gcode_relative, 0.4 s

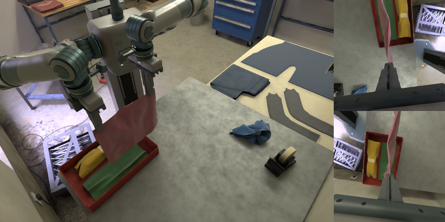R 608 -354 328, 0 0 -100, 98 21 0, 3. L 559 -124 329, -1 1 -100, -98 -20 1, 3. Base. Camera 1130 -391 887, -58 35 -73, 56 83 -5

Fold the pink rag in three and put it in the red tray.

T1 G91 G1 X-4.6 Y-46.7 Z-6.2 A0.0 B0.0 C0.0 S3.3
T2 G91 G1 X-5.4 Y-46.9 Z-7.1 A0.0 B0.0 C0.0 S3.2
